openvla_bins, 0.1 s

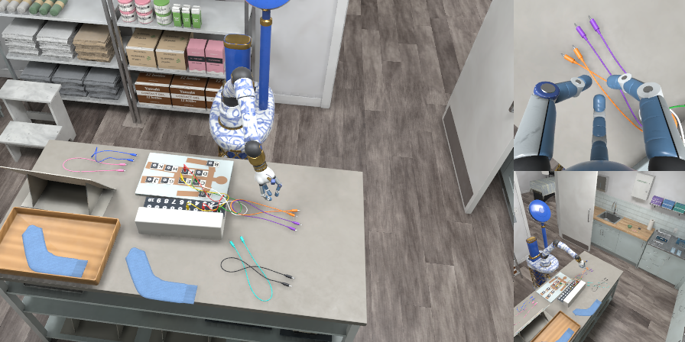R 67 108 2090, 33 80 50, -94 26 21, 24, tips 0 -20 147, 17 10 147, -18 10 147. Base. Camera 1796, 1 -65 -76

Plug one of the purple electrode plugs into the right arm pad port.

142 134 135 137 152 124 44 128 128 128 128 128 128 128 128 128 128 128 128
